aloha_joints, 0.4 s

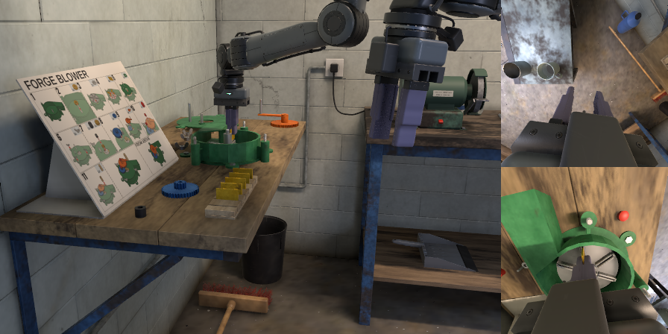R joints 3 -3 53 82 26 -81 41, 263 -546 914, 1 0 -100, -87 49 0, 2. L joints -34 7 -7 134 11 -93 4, 260 243 1072, 12 1 -99, 9 -100 0, 39. Torso joints 702. Base. Camera 631 791 1217, -29 -91 -29, -95 30 0
[-0.592, 0.129, -0.114, 2.344, 0.194, -1.624, 0.063, 0.42, 0.054, -0.054, 0.928, 1.437, 0.450, -1.407, 0.716, 0.02, 0.702, 0.000, 0.000, 0.000]

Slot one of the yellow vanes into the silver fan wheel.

[-0.592, 0.129, -0.114, 2.344, 0.194, -1.624, 0.063, 0.42, 0.057, -0.045, 0.922, 1.416, 0.457, -1.397, 0.726, 0.00, 0.702, 0.000, 0.000, 0.000]
